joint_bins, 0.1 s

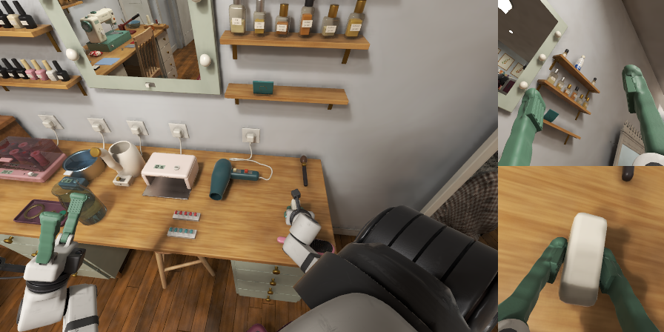R joints -17 13 89 -26 -44 62, 333 -451 47, 48 -50 -72, -72 -70 0, 31. L joints 20 -1 63 -39 75 -67, 494 82 398, 28 -64 72, -80 26 54, 86. Torso joints 855. Camera 112 -50 744, 53 -43 -73, -63 -78 0

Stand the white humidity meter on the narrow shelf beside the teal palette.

125 128 139 131 121 123 51 128 128 128 128 128 128 218 128
